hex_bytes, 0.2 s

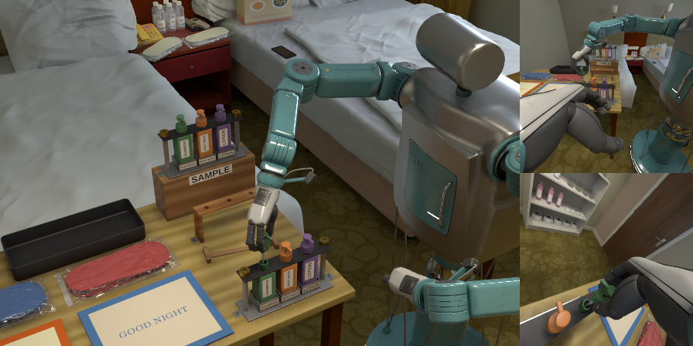R -3 1015 1194, 0 100 -2, -50 -1 -87, 25, tips 15 26 125, 24 65 126, 7 67 125. L 313 968 985, 38 77 52, 81 0 -59, 58, tips 15 -10 124, 24 -83 125, 7 -83 125. Base. Camera 1220, -1 56 83, 100 1 0

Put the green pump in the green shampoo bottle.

8027F78EC7EB80B801E577FF7D78057FE80E80180080D800800800800800800800644800800800800800800800800800800800800
